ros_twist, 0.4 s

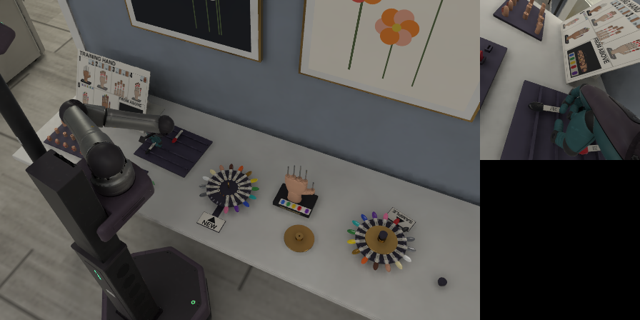R 430 222 34, 0 0 -100, 27 96 0, 4, tips 18 33 106, 18 61 108, 6 43 73, -10 40 65, -21 39 59. Base. Camera -384 -880 1501, 50 39 -78, 57 -82 -4

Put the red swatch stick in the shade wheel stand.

twist: {linear: {x: 0.040, y: -0.079, z: 0.003}, angular: {x: -0.01, y: -0.01, z: -1.71}}
gripper: {position: 0.005}
thumb: {thumb_x: 0.000, thumb_y: 0.000, thumb_z: 0.000}
index: {index_x: 0.000, index_y: 0.000, index_z: 0.000}
middle: {middle_x: 0.000, middle_y: 0.000, middle_z: 0.000}
ring: {ring_x: 0.000, ring_y: 0.000, ring_z: 0.000}
little: {little_x: 0.000, little_y: 0.000, little_z: 0.000}
cmd_vel: {linear: {x: 0.000, y: 0.000}, angular: {z: 0.000}}
